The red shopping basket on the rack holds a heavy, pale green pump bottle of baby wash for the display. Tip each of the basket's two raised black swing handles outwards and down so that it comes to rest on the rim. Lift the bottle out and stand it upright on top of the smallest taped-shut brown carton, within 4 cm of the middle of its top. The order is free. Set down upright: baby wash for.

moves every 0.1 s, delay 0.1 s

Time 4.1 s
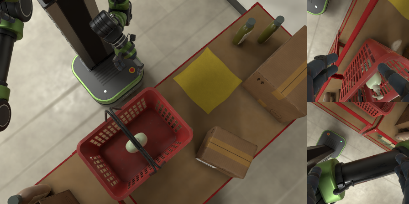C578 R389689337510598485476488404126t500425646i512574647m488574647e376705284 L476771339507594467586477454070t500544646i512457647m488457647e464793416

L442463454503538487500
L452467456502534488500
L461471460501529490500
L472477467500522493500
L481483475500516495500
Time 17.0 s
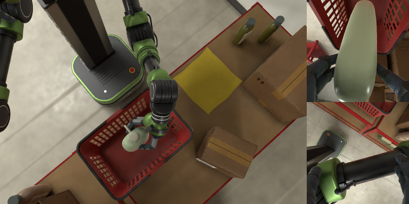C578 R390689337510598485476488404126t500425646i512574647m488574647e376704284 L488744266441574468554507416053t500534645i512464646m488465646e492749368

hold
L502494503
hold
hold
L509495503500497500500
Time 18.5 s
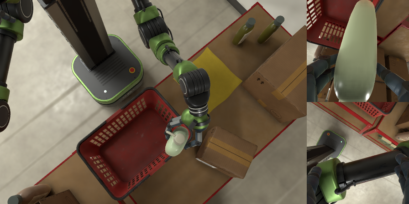C578 R390689337510598485476488404126t500425646i512574647m488574647e375704284 L530737263461573444586507449053t500534645i512464646m488465646e506741369

L570498500499475499500
L570500500498475500500
L569502500498475499500
L568507500498475499500
L566512500499476499500
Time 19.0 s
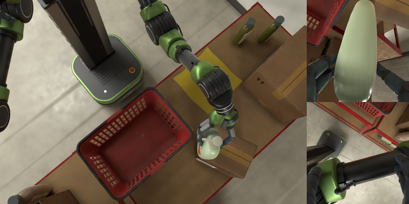C578 R390689337510598485476488404126t500425646i512574647m488574647e375704284 L559739260482573433598506480053t500534645i512464646m488465646e513733370

L558521500499479499500
L548530501499484500500
L530534502499490500500
L516533503
L505526503
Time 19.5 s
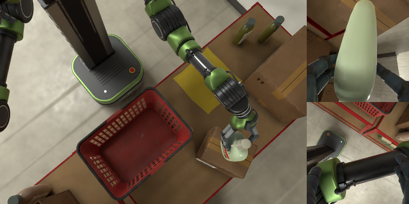C578 R390689337510598485476488404126t500425646i512574647m488574647e375704284 L580750259498572431600506504053t500534645i512464646m488465646e518724370

L500520504
L499513504
L498508504
hold
hold
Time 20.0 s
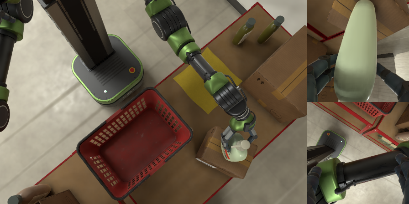C578 R390689337510598485476488404126t500425646i512574647m488574647e375704284 L581758258499572430600506505053t500534645i512464646m488465646e517726370

L499500505
hold
hold
L499501503t500483496i500514497m500514497
Lt500501500i500501500m500501500
Lt500501500i500499500m500499500
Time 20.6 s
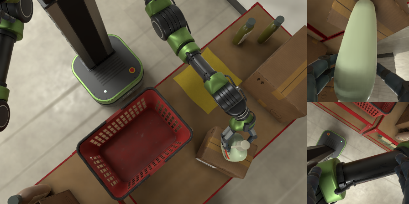C578 R390689338510598485476488404126t500425646i512574647m488574647e375704284 L581758258499572430600506505054t500535645i512464646m488465646e518725370

Lt500502500i500497500m500497500
Lt500502500i500496500m500496500
L499499505t500507500i500492500m500492500
L499495508t500517500i500486500m500485500
L499491512t500514500
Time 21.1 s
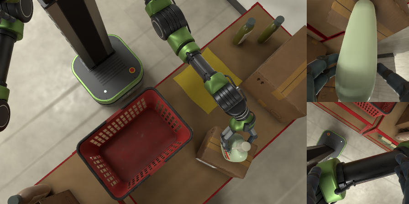C578 R390689338510598485476488404126t500425646i512574647m488574647e375704284 L581759259499572430600506505066t500542645i512458647m488459647e518726370

L499487517t500508500m500492500
L499484522
L499477530i500499500
L499471538500500500500
L499465545
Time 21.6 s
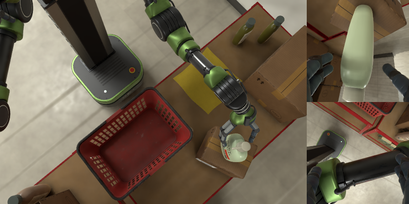C578 R390689338510598485476488404126t500425646i512574647m488574647e375704284 L581753266500572430600506505088t500553645i512448647m488448647e518737374

L499462550
L498461549
L499464546
L499471538
L500478529
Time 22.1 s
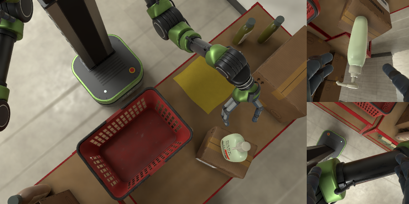C578 R390689338510598485476488404126t500425646i512574647m488574647e375704284 L581739282500572430600505506088t500553645i512448647m488448647e519745379

L500486518
hold
L500497504
hold
hold
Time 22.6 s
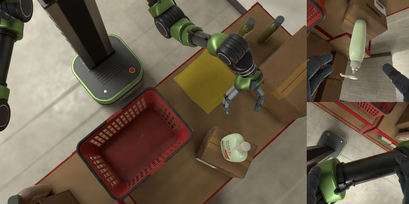C578 R390689338510598485476488404126t500425646i512574647m488574647e376704284 L581734289500572430600506505088t500553645i512448647m488448647e521746381

hold
hold
L500500502
hold
hold
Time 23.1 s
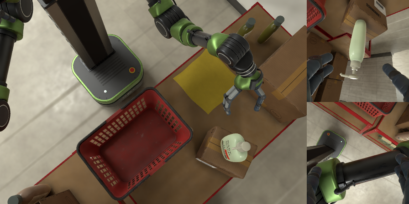C578 R390689338510598485476488404126t500425646i512574647m488574647e375704284 L581734289500572430600506505088t500553645i512448647m488448647e521746381

hold
hold
hold
hold
hold
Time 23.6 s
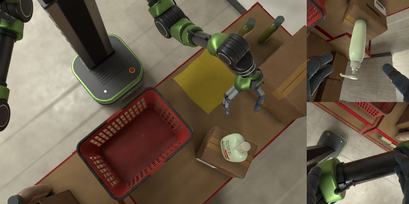C578 R390689338510598485476488404126t500425646i512574647m488574647e375704284 L581734289500572430600506505088t500553645i512448647m488448647e521746381

done
